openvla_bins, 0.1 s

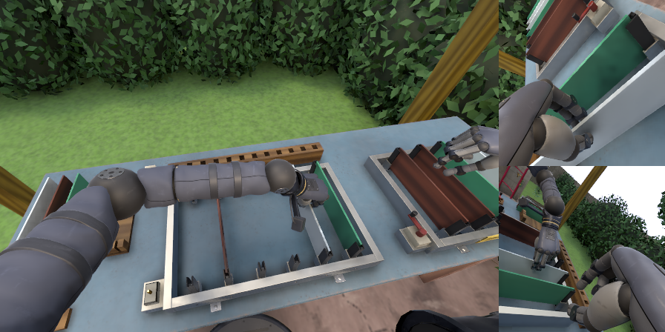R 450 4 500, -49 47 74, -84 -48 -25, 10, tips 15 29 125, 15 65 125, 6 43 74, -10 41 66, -21 39 60. L 170 113 637, 1 49 87, -98 16 -8, 5, tips 13 -36 124, 21 -57 125, 4 -56 125, -10 -43 56, -22 -42 51. Base. Camera 660, 0 -65 -76

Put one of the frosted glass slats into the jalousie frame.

128 128 128 128 128 128 27 128 128 128 128 128 128 128 128 128 128 128 128 128 128 128 126 121 121 128 128 128 48 128 129 128 129 126 128 128 126 128 128 129 129 128 128 129 128 128 128
